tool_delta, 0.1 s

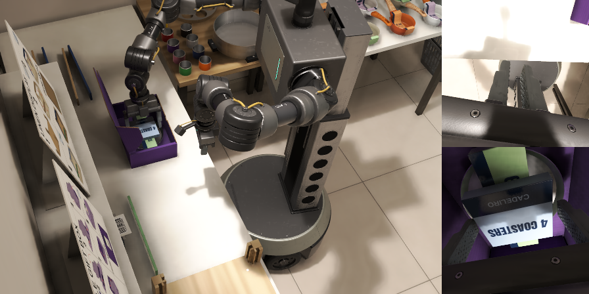R -182 1623 1333, 9 97 -24, 93 0 36, 104. L 32 1488 1143, 0 100 0, -21 0 98, 16. Base. Camera 1675, 5 79 61, 100 -6 0

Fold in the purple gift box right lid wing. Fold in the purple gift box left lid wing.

R495499481 L531518486500510501512 B500500500
